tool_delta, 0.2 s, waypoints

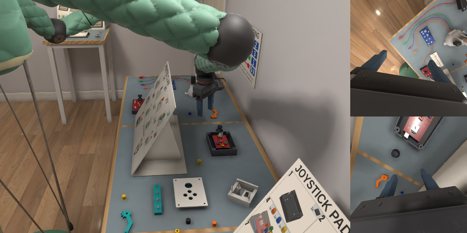R 128 606 1133, 5 100 -2, -65 2 -76, 62. L -147 384 1673, 1 100 2, 70 1 -71, 110. Base. Camera 1503, 0 49 87, 100 0 0

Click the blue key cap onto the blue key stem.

R458479498501501469500 L499500500 B500500500
